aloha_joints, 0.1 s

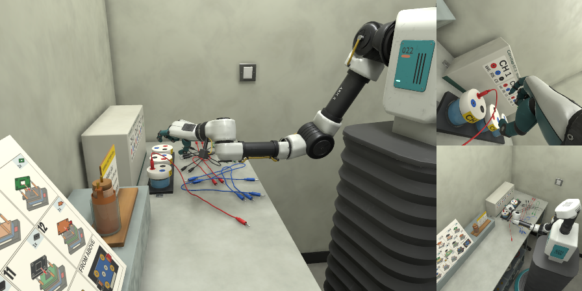R joints 14 16 80 -52 -45 44, 557 -468 155, 28 -66 -70, 79 -27 56, 43, tips 14 7 119, 15 87 120, 6 43 74, -10 41 66, -22 40 59. Torso joints 452. Base. Camera 715 561 512, -29 -90 -33, -95 31 0
[0.238, 0.282, 1.395, -0.901, -0.782, 0.763, 0.45, 0.014, 0.007, 0.119, 0.015, 0.087, 0.120, 0.006, 0.043, 0.074, -0.010, 0.041, 0.066, -0.022, 0.040, 0.059, 0.452, 0.000, 0.000, 0.000]

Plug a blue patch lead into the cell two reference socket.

[0.157, 0.369, 1.510, -0.718, -0.847, 0.930, 0.45, 0.015, 0.007, 0.119, 0.015, 0.087, 0.120, 0.006, 0.044, 0.073, -0.010, 0.040, 0.066, -0.021, 0.039, 0.059, 0.452, 0.000, 0.000, 0.000]
